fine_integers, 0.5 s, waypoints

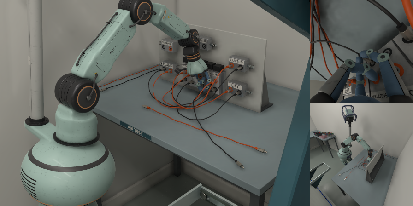R 599 -24 63, 16 -20 -97, 98 12 14, 14, tips 0 27 99, 9 -1 143, -8 -2 142. Base. Camera -644 -1115 778, 59 68 -43, 74 -67 -4
59908,-2413,6251,19302,21405,-632,1408,0,2740,9936,939,-78,14252,-814,-165,14247,0,0,0

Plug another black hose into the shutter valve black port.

60142,-2104,7180,18743,20989,477,0,0,2732,9943,-381,-22,13563,448,16,13658,1,1,0
